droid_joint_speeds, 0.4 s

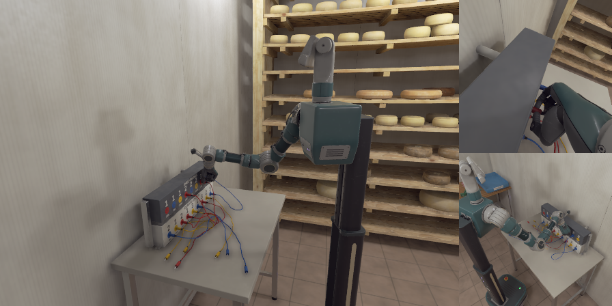R joints 23 30 -7 83 3 -99 117, 554 -414 154, 37 10 -93, -37 -90 -24, 0, tips 15 38 105, 18 59 108, 7 45 63, -10 43 56, -22 42 51. Torso joints 866. Base. Camera 411 1027 733, -1 -96 -27, -100 1 -2

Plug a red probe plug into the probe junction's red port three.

[0.02, -0.01, -0.01, -0.03, -0.01, 0.01, 0.00, 0.99, 0.000, 0.000, 0.000, 0.000, 0.000, 0.000, 0.000, 0.000, 0.000, 0.000, 0.000, 0.000, 0.000, 0.000, 0.000, 0.000, 0.000, 0.000, 0.000]
